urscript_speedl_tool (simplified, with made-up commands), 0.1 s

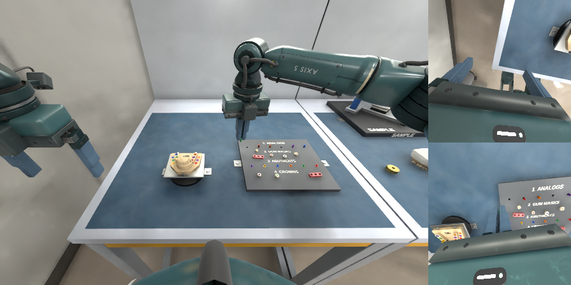R 79 288 378, 0 100 0, 99 0 14, 4. L -276 229 197, 0 100 0, 100 0 0, 110. Base. Head 0 40. Camera 353, 0 64 77, 100 0 0

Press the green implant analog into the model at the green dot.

right: speedl(in_tool([-0.052, -0.222, -0.076, 0.00, 0.00, 0.00]), a=5)
right: rq_move(255)
left: speedl(in_tool([0.000, 0.000, 0.000, 0.00, 0.00, 0.00]), a=5)
left: rq_move(0)
set_base([0.000, 0.000, 0.00])
set_head([0.00, 0.00])
